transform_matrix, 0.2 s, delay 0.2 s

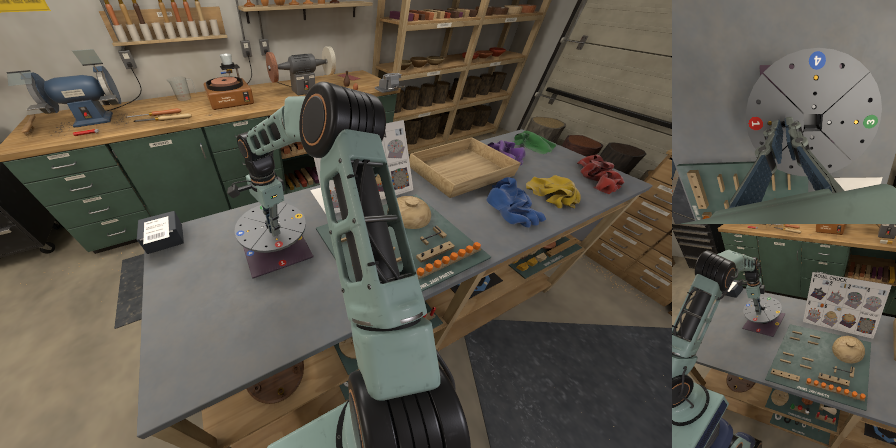R 622 15 135, 0 0 -100, 97 24 0, 8. Base. Camera -6 99 716, 66 -31 -68, -43 -90 0
matrix: -0.242 0.970 0.004 0.622 0.970 0.242 0.002 0.015 0.001 0.004 -1.000 0.135; gripper: 0.008
base: 0.000 0.000 0.000

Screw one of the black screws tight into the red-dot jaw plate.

matrix: 0.643 0.766 0.002 0.623 0.766 -0.643 -0.001 0.015 0.001 0.002 -1.000 0.134; gripper: 0.000
